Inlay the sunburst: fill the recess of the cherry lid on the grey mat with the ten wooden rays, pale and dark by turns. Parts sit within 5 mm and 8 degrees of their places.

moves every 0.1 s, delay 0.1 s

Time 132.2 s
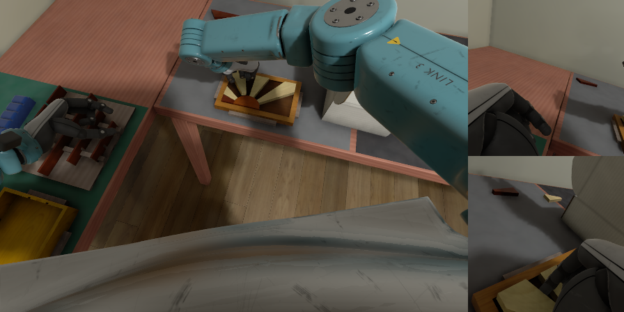C566 R505625368497597524598498520018t516523624i515567626m507544567e538552314 L431604319577557527532500405026t515482625i515426625m507456574e366543231 E491566

R498502504e494505496
R499502502503499500500e501505499
R499503500507499501500e508505501
R500504498509500502500
R501506497508501502500t500504499i501496499
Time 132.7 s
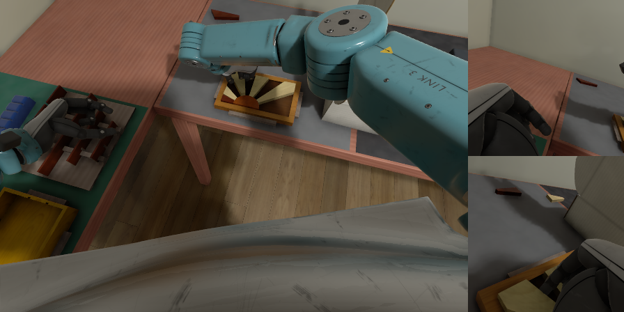C566 R505626369496596528598498520018t515523624i515567626m507544567e537555313 L431604319577557527532500405026t515482625i515426625m507456574e366543231 E491566

R501505498505500501500t500501500i500499500e507509499
R501503499t500499500i500501500e505509498
Rt500498500i500501500
Rt500498500i500502500
Rt500497500i500503500
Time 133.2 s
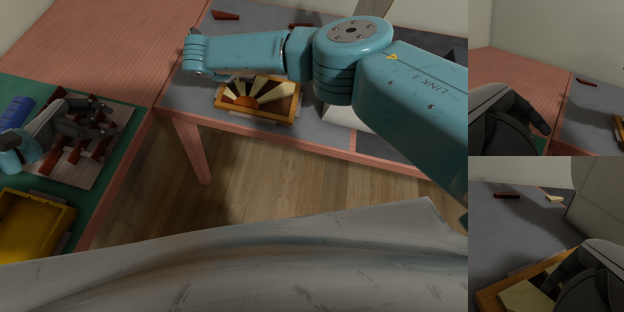C566 R505628369495594534598498520020t516521624i515569626m507544567e540558313 L431604319577557527532500405026t515482625i515426625m507456574e366543231 E491566

Rt500495500i500504500
Rt500494500
Rt499495500
R499500499t499495501
R499497499
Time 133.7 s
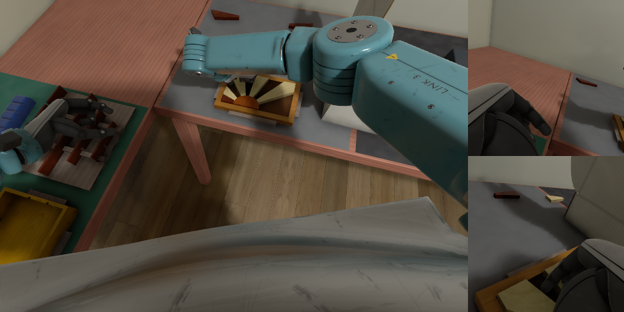C566 R505628369495594534598498520026t516518624i515573626m507544567e540558313 L431604319577557527532500405026t515482625i515426625m507456574e366543231 E491566

R499491500t499497500
R500485500t499501500i500497500m499500507
R500473500t500506500
R500460500
R500448500t500506500e511471510
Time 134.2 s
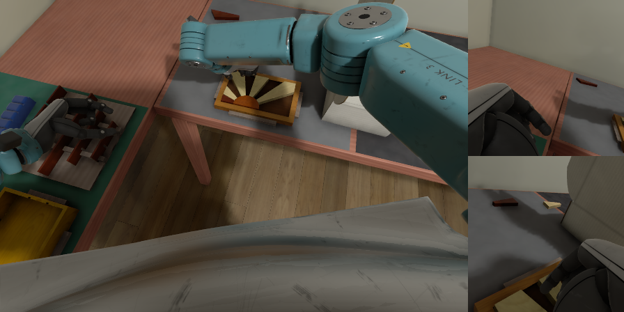C566 R505619368495594534598498520024t515518625i515571626m506543573e542555314 L431604319577557527532500405026t515482625i515426625m507456574e366543231 E491566

R501442500t500502499i501497499e510467510
R500439500t500503500i500499500e508466507
R500440500e506467505
R500439500e504467503
R500440500e501462501
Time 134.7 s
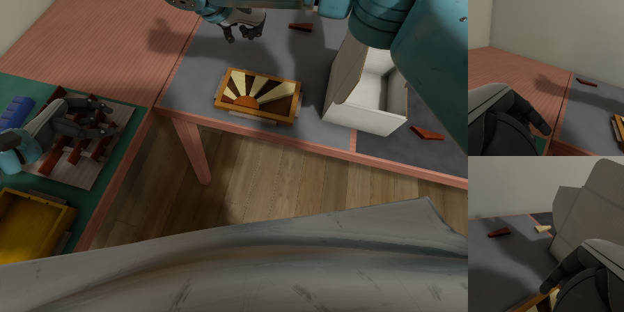C566 R505588368495594534598498520019t515523625i515570626m506544574e548538318 L431604319577557527532500405026t515482625i515426625m507456574e366543231 E491566

R504440499e504448497
R509441497e508441493
R520444494e517441489
R530450490e525442485
R540458487e535445480
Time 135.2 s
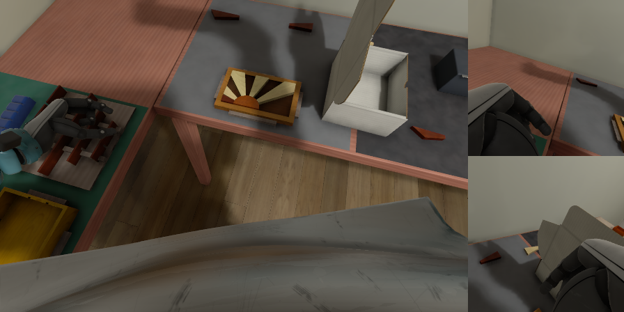C566 R511558366495594534598498520018t515524625i515570626m506544574e552512316 L431604319578557527532500405026t515482625i515426625m507456574e366543231 E491566

R547466485e542452476
R552473483500499500500e549466477
R555479482500498500500e556480478
R557485481501495500500e562491476
R558488481503491501500e567499471
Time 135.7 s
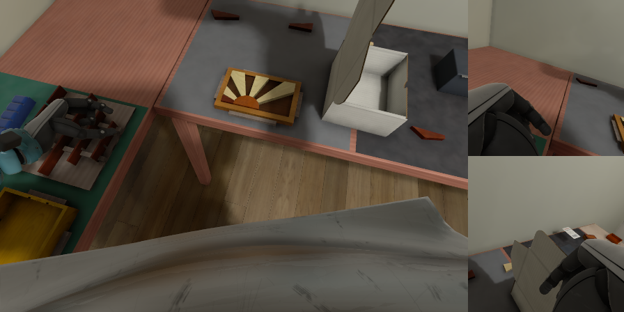C566 R537543358493594535597499523018t515524625i515570626m506544574e576491305 L431604319578557527532500405026t515482625i515426625m507456574e366543231 E491566

R558491481504489501500
R558493481504489501500
R558497481503489501500
R558499481503489501500
R559500481503489502500
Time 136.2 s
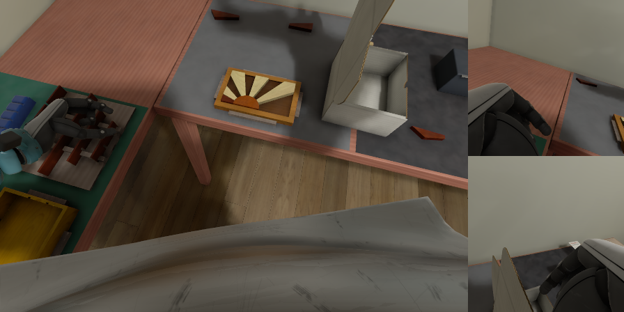C566 R569539347483590539590499544018t515524625i515570626m506544574e618502282 L431604319578557527532500405026t515482625i515426625m507456574e366543231 E491566

R559501480504489502500
R559503481504489502500
R559505481503489502500
R559508481503489502500e513564448
R559511481503489502500e504554447
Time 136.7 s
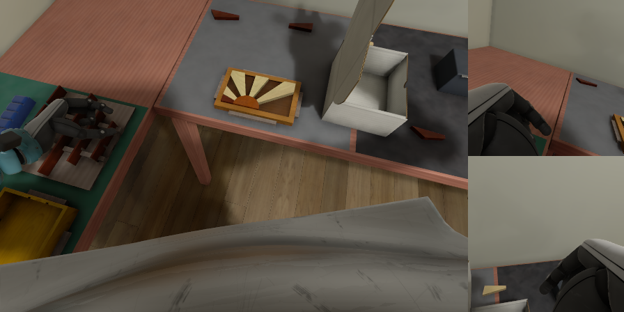C566 R596540338471587540580499560018t515524625i515570626m506544574e634531260 L431604319577557527532500405026t515482625i515426625m507456574e366543231 E491566

R560514480503490502500e496548454
R558516481503489503500
R555522483503488503500
R552528484503488502500e488531474
R547536485503489502500e487529480
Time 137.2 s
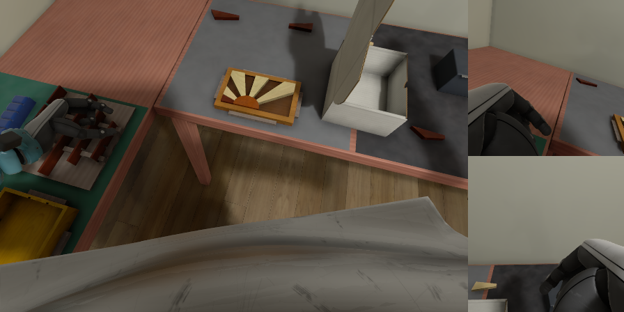C566 R626549328459583538567499575018t515524625i515570626m506544574e632555237 L431604319577557527532500405026t515482625i515426625m507456574e366543231 E491566

R541543487502489503500e488524485
R531551491502489503500e489520488
R520556495502489503500e491513487
R510559497502489503500e492511490
R504560499502488503500e494509495
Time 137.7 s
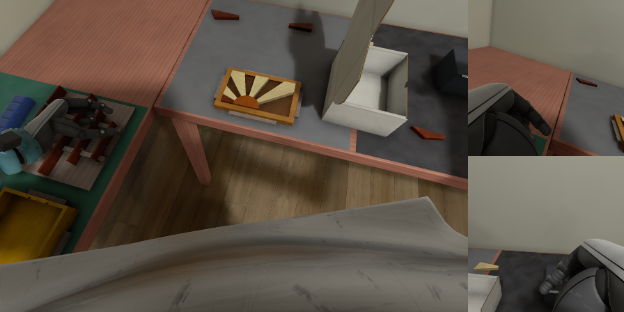C566 R642577323445578531549500587018t515524625i515570626m506544574e625568228 L431604319577557527532500405026t515482625i515426625m507456574e366543231 E491566

R502561501502488503500e496508501
R502562501502489503500e497509508
R501561501502489504500e499507514
R501560501501489504500
R501553501501491503500
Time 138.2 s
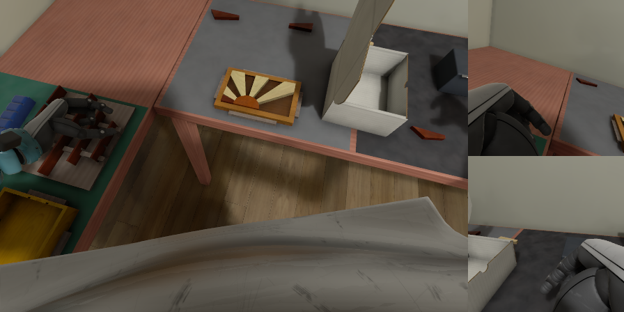C566 R643605323435573522531499595018t515524625i515570626m506544574e624571231 L431604319577557527532500405026t515482625i515426625m507456574e366543231 E491566

R501542501501492502500
R500526500
R500510500
hold
hold
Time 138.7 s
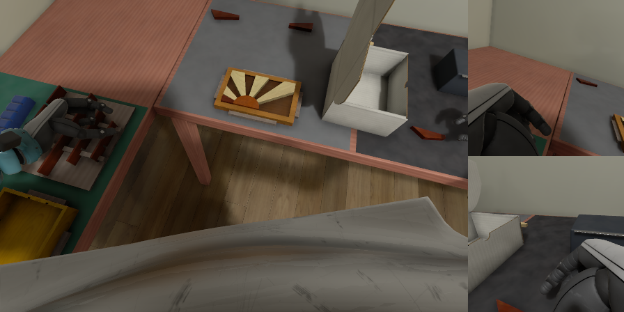C566 R643620323431571517523499597018t515524625i515570626m506544574e623575242 L431604319577557527532500405026t515482625i515426625m507456574e366543231 E491566

hold
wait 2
R501500500
hold
R501500500
hold
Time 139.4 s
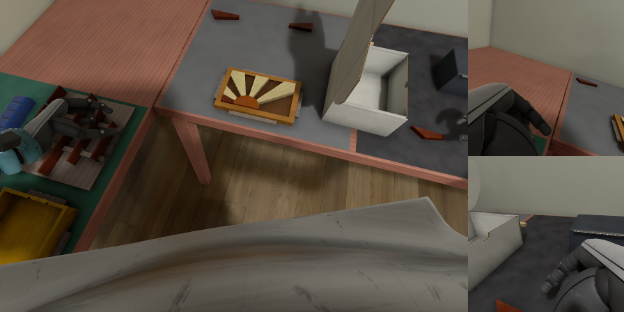C566 R643620323431571517523499597018t515524625i515570626m506544574e623575242 L431604319577557527532500405026t515482625i515426625m507456574e366543231 E491566

hold
R493505502
R485511504
R481516505
R482516505
R485516504
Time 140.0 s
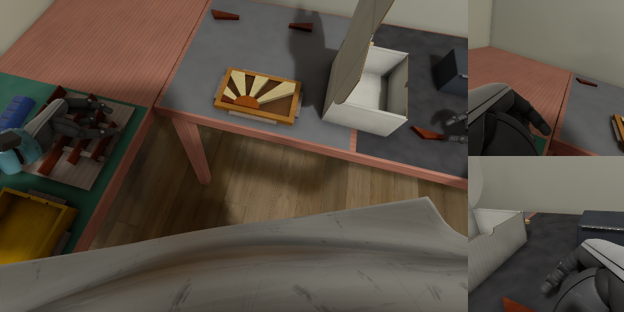C566 R638624324431571517523499597018t515524625i515570626m506544574e621578241 L431604319577557527532500405026t515482625i515426625m507456574e366543231 E491566

R489514503
R493511501
R496508501t500503500i500495500
Rt500506500i500492500
hold
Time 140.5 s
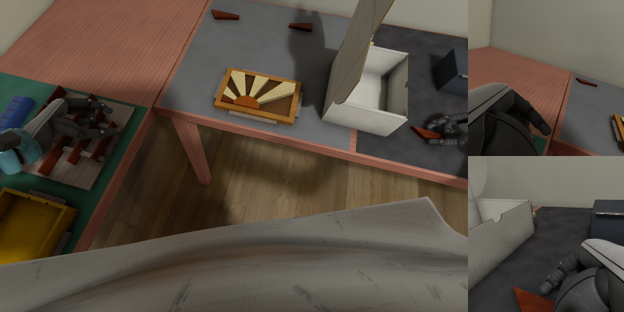C566 R633631326431571517523499597017t516524625i515569626m506544574e618581241 L431604319577557527532500405026t515482625i515426625m507456574e366543231 E491566

Rt499506499i501492499
Rt499503499
Rt499504498i500494498m500500499
Rm500500497
Rt499505499
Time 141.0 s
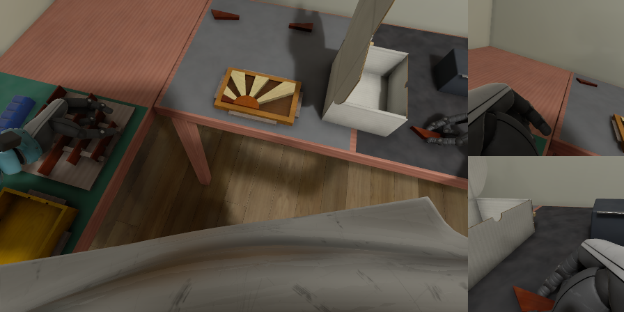C566 R633631326431571517523499597010t516528624i515562626m506544574e618581241 L431604319577557527532500405026t515482625i515426625m507456574e366543231 E491566

Ri501496499m500500497
Rm500500497
hold
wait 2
R500498500
R500495500
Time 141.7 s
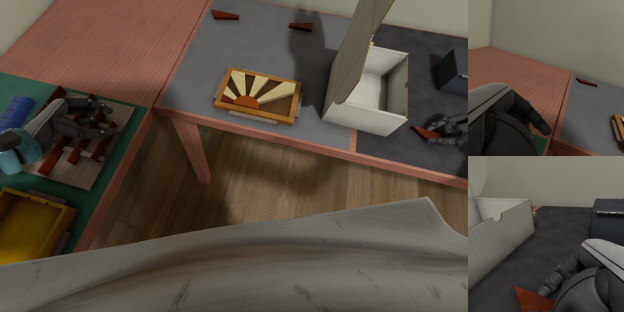C566 R633631326431571517523499597010t516528624i516562626m506544569e618581241 L431604319577557527532500405026t515482625i515426625m507456574e366543231 E491566

R500489500
R499483498
R495470489500504500500t501505499m500500499
R489461478500509501500e501485448
R476473460501512501500e492481429
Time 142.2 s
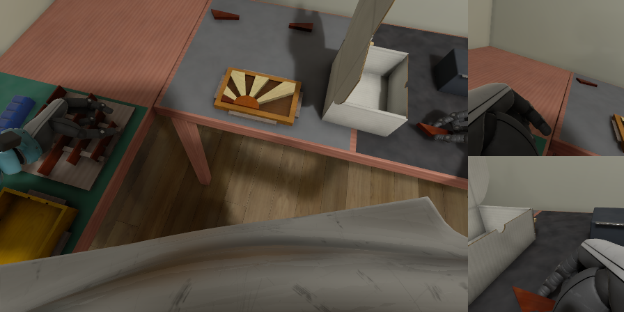C566 R632623324432571518525499597010t515528624i516562626m506544569e619579234 L431604318577557527532500405026t515482625i515426625m507456574e366543231 E491566

R463491450501513502500e484474422
R448502460501514502500e487463433
R438504478501513503500e500453458
R446504492501510503500t501506499i500495499e511456483
R461501499502507502500t502506499i500494499m500500499e523456507
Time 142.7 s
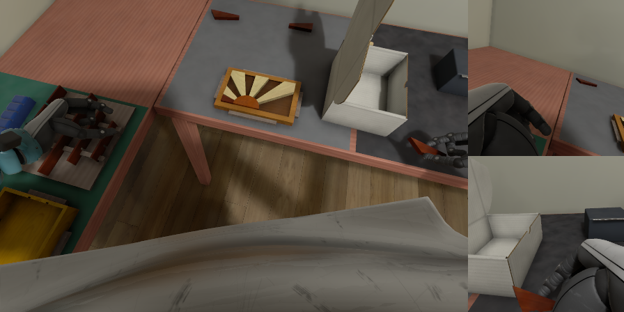C566 R611617307437569534547499588010t515528624i516562626m506544568e616562202 L431604319577557527532500405026t515482625i515426625m507456574e366543231 E491566

R469499503502505501500i500495499e537446535
R470500503501505502500t501504499e537448550
R470502502500506502500e527467553
R464501505501507501500e522478566
R456500507501508501500e517489586
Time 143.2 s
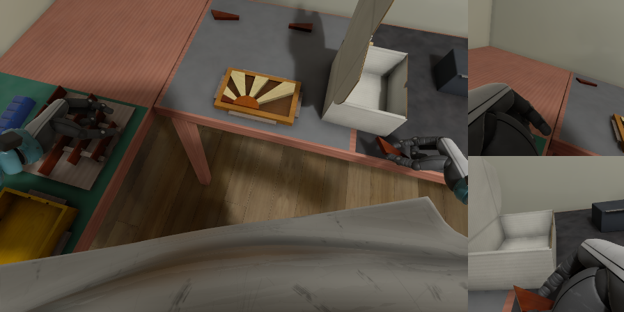C566 R593618307439567542556499583010t517528624i515562626m506544567e631539219 L431604319577557526532500405026t515482625i515426625m507456574e366543231 E491566

R450502507501510501500e507507599
R447501510501511501500e490525604
R444500511502511500500e475540600
R439500513502511500500e459555586
R432499515501512501500e446567566
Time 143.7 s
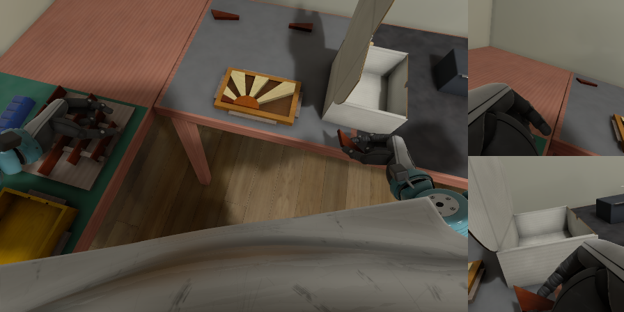C566 R567618311446565553570499572010t517528624i515562626m506544567e631545267 L431604319577557527532500405026t515482625i515426625m507456574e366543231 E491566

R428499517501513500500e435574547
R426499517500514500500e427575527
R427498518499513500500e425570508
R429497519499510500500e428565487
R432497521499506500500e429555477
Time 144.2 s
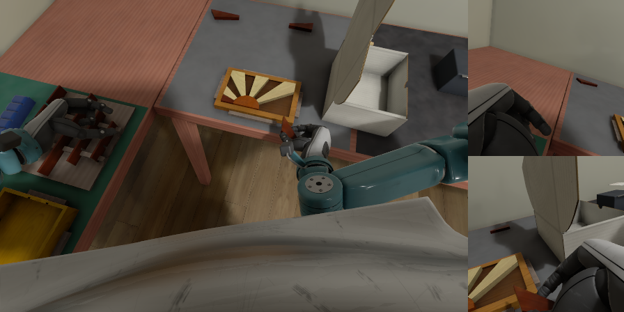C566 R531618320460565564584499554010t517528624i515562626m506544567e598581289 L431604319577557527532500405026t515482625i515426625m507456574e366543231 E491566

R433497524499503499500e428541478
R432496528499500499500t499505499e427527483
R432496532500499499500t499506499i501494498e426515485
R441495540500499499500e431505487
R458494550500499499500m500500499
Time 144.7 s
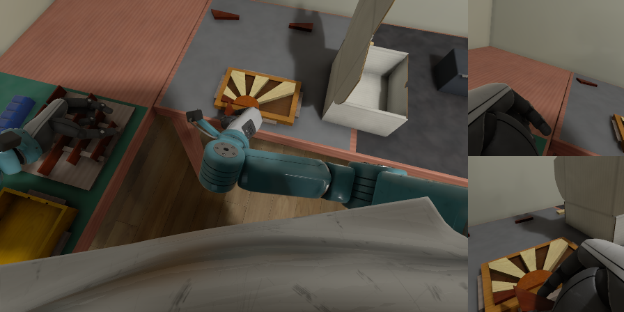C566 R496617333465569564587500549010t516528624i515562626m506544567e560601278 L431604318577557527532500405026t515482625i515426625m507456574e366543231 E491566

R485495558500499499500
R517496560500499500500
R536504552
R535515539
R522519525
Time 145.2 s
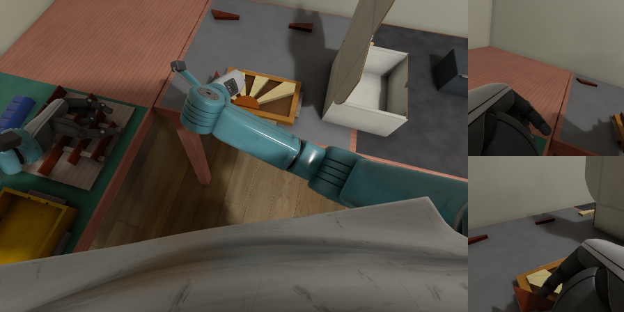C566 R493618359466571561587500549010t516528625i515562626m506544567e550597284 L431604319577557527532500405026t515482625i515426625m507456574e366543231 E491566

R510511512
Rt501505499i501495499
Ri500496499
Rm500500501
hold
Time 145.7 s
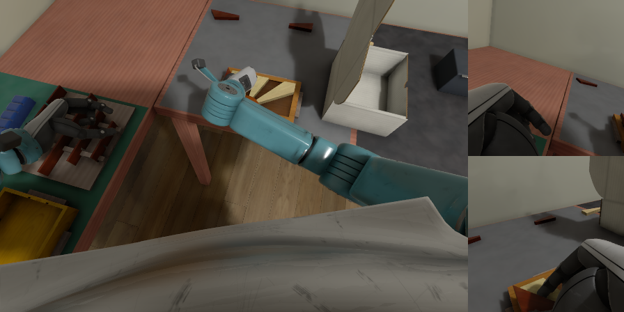C566 R499623365465571562587500549010t516528625i515562626m506544567e554597285 L431604319577557527532500405026t515482625i515426625m507456574e366543231 E491566

R500500501500500499500
R500501500501500500500
R500503500503500501500
R501505499504500502500
R501505498
